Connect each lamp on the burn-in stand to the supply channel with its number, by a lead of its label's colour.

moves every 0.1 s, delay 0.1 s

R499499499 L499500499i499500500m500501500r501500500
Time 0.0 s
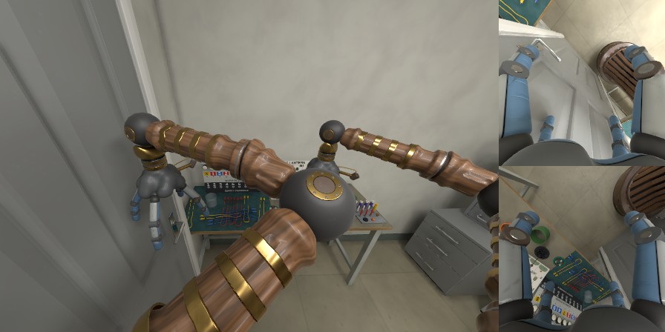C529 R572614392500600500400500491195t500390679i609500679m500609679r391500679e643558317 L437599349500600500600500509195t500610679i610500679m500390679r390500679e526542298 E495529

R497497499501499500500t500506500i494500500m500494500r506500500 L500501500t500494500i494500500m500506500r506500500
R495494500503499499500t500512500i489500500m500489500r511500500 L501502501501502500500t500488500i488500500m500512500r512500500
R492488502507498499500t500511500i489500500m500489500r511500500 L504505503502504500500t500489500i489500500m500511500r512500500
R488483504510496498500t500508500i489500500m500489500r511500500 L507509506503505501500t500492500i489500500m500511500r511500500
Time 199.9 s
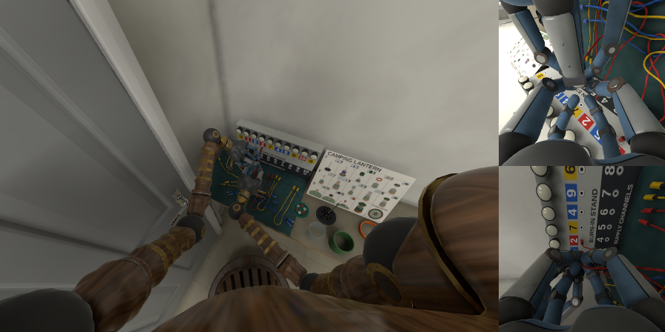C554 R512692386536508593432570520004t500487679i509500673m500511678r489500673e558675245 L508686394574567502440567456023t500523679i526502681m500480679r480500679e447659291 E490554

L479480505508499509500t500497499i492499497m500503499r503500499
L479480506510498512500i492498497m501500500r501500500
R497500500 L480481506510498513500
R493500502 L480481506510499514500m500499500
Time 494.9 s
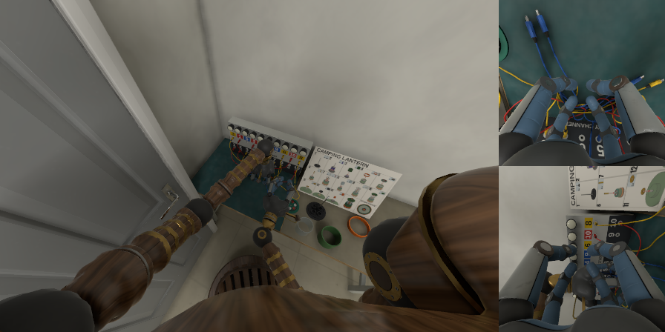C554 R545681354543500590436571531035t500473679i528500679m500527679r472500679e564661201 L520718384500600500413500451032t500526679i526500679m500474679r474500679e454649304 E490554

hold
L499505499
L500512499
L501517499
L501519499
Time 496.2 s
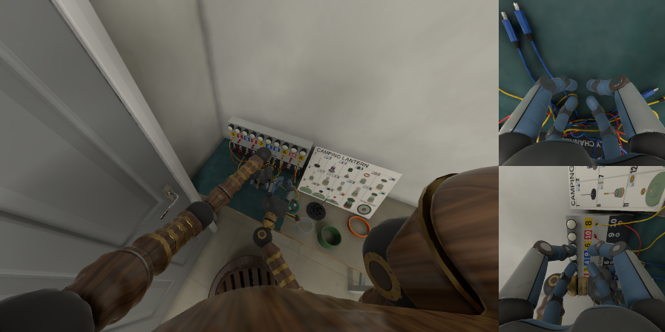C554 R545681354543500590436571531035t500473679i528500679m500527679r472500679e564661201 L518731382500600500413500451033t500526679i525500679m500473679r474500679e454651301 E490554

L482500487
L480500485m500502500
L479500485
L479500485e485511485
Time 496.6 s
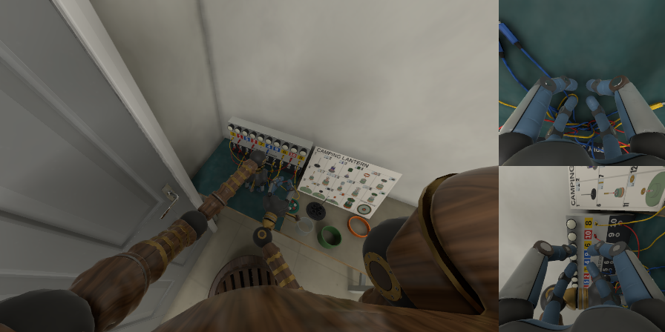C554 R545681354543500590436571531035t500473679i528500679m500527679r472500679e564661201 L510730377500600500413500451033t500526679i525500679m500473679r474500679e449656294 E490554

L479500485m501503499
L478500485
L479500485
L479500484
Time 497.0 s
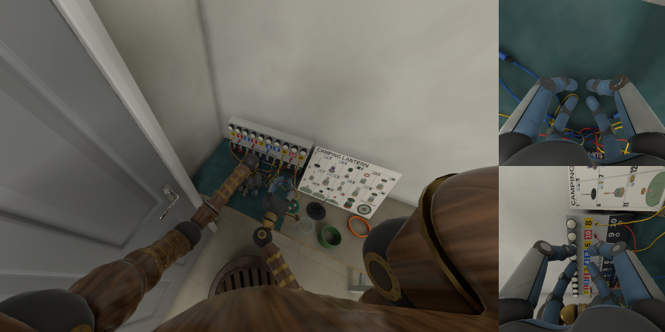C554 R545681354543500590436571530035t500473679i528500679m500527679r472500679e564661201 L502730371500600500413500451032t500526679i525500679m501474679r474500679e443662286 E490554

L479500485
L480500485
L482500487
L485500489m499501499
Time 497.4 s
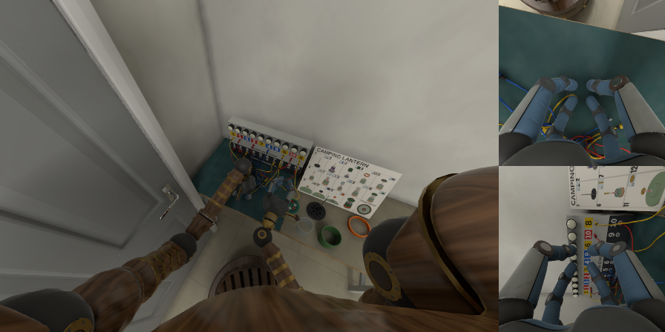C554 R545681355543500590436571531035t500473679i528500679m500527679r472500679e564661201 L493730365500600500413500451031t500526679i525500679m501475679r474500679e439666277 E490554

L491500493
hold
Li501500500
hold
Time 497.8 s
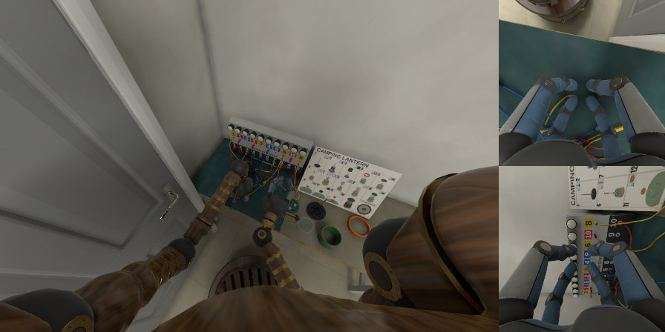C554 R545681355543500590436571531035t500473679i528500679m500527679r472500679e564661201 L490730363500600500413500451032t500526679i525500679m500474679r474500679e438668272 E490554

hold
L498500498
L495500496
L490500494
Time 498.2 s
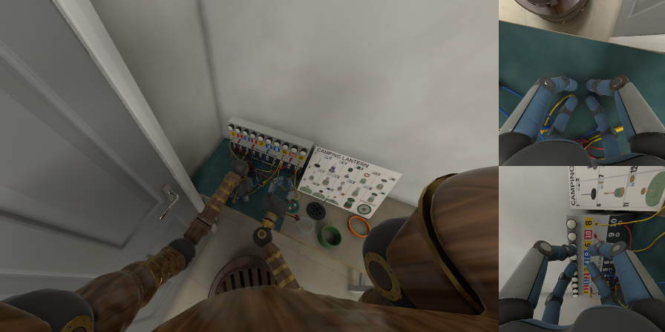C554 R545681355543500590436571531035t500473679i528500679m500527679r472500679e564661201 L489730362500600500413500451032t500526679i526500679m500474679r474500679e438668272 E490554

L487500492
L485500492
L484500493m501502499
L483500495
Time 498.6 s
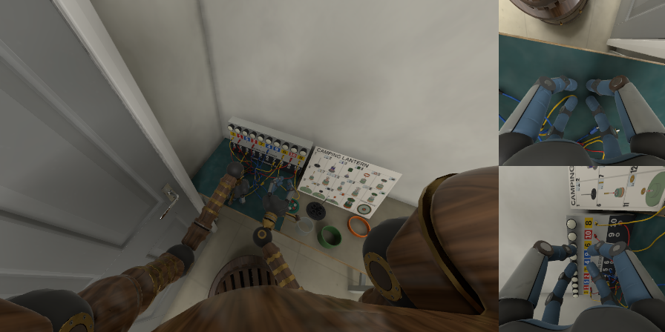C554 R545681355543500590436571531035t500473679i528500679m500527679r472500679e564661201 L484730359500600500413500451032t500526679i526500679m500473679r474500679e438670267 E490554

L482500496
L482500497m500503499
L481500499m500504499
L481500499
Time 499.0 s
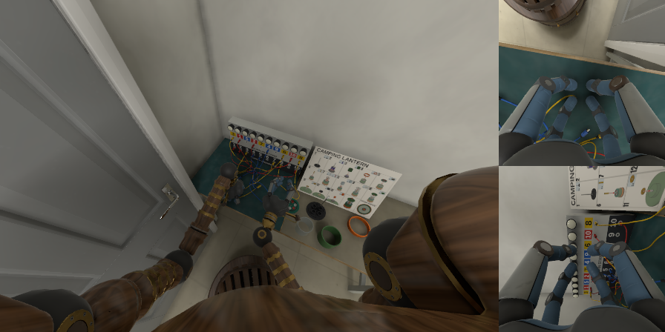C554 R545681355543500590436571531035t500473679i528500679m500527679r472500679e564661201 L476730359500600500413500451034t500526679i526500679m501472679r474500679e437671263 E490554

L481501499m499506498
L482501499m499508497
L482502499m498512496
L485503499m497516495
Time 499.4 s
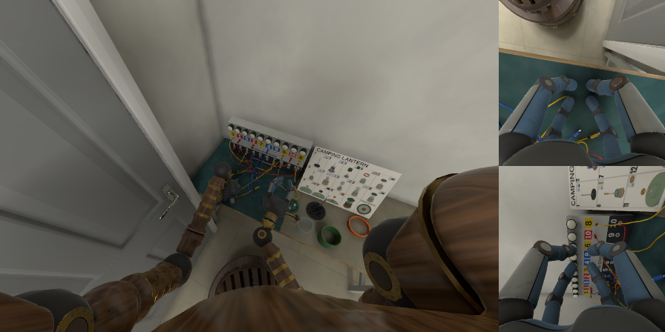C554 R545681355543500590436571531035t500473679i528500679m500527679r472500679e564661201 L470730359501600501413501452043t500526679i526500679m503463682r474500679e436672261 E490554

L488503499m495521493
L491504498m494525491
L493504498m493528489
Lm493531487
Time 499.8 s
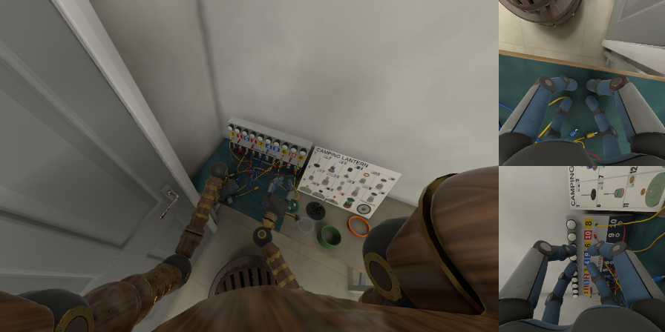C554 R545681355543500590436571531035t500473679i528500679m500527679r472500679e564662202 L467729359502600501412502452047t500526679i526500679m503459684r474500679e436672260 E490554

Lm493533486
Lm494535484
Lm495537483
Lm496538481
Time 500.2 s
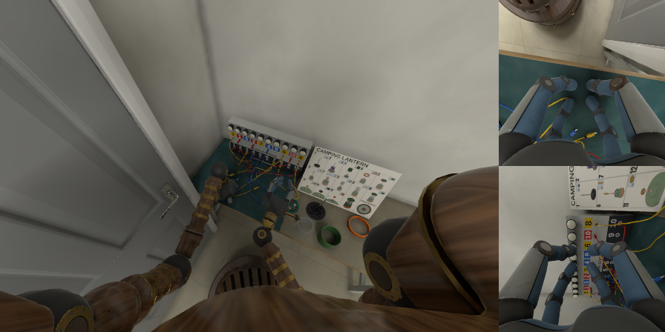C554 R545681355543500590436571531035t500473679i528500679m500527679r472500679e564662201 L467730359502600501412502452044t500526679i526500679m498462683r474500679e436672259 E490554

Lm499539480
Lm501539480
Lm502537480
Lm502535480
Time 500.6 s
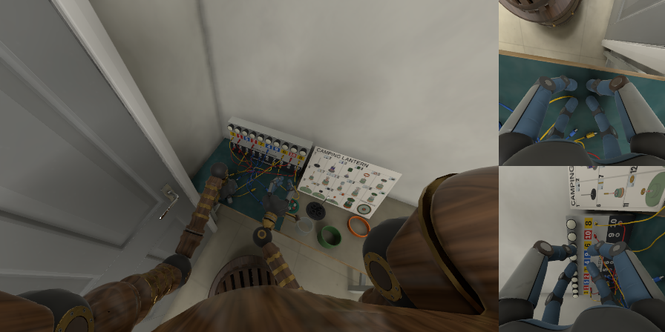C554 R545681355543500590436571531035t500473679i528500679m500527679r472500679e564661201 L467730359502600501412502452034t500526679i526500679m496472680r474500679e436672259 E490554

Lm502532480
Lm502495503
L500500499m502476514
Lm502475515
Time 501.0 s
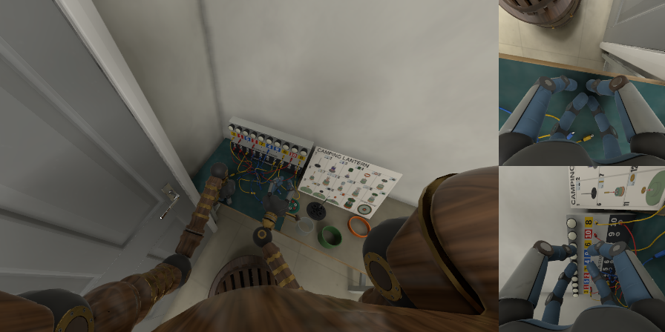C554 R545681355543500590436571531035t500473679i528500679m500527679r472500679e565661201 L466730359500600500413500451010t500525679i526500679m499496667r474500679e436672260 E490554

Lm501484508
hold
hold
hold
